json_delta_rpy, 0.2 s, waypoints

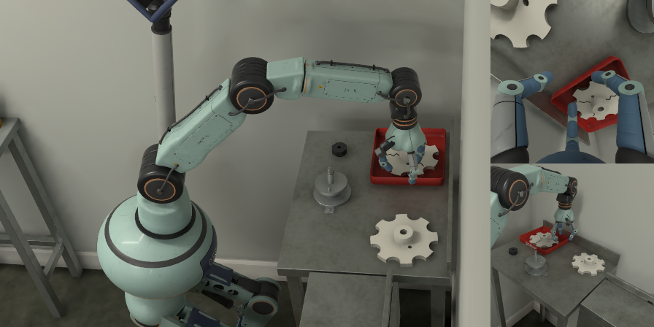R 575 92 86, -1 0 -100, -39 92 0, 67, tips 0 -42 147, 36 21 147, -36 21 146. Camera 685 -1325 1425, -26 70 -66, 96 21 -16

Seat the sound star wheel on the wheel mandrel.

{"arm": {"position": {"x": 0.6, "y": -51.7, "z": 0.0}, "rotation": {"roll": 0.0, "pitch": 0.0, "yaw": 5.5}, "grip": 0.48, "thumb": {"thumb_x": 0.0, "thumb_y": -0.3, "thumb_z": -0.3}, "index": {"index_x": 0.7, "index_y": 0.1, "index_z": -0.2}, "middle": {"middle_x": -0.8, "middle_y": -0.3, "middle_z": 0.1}}}
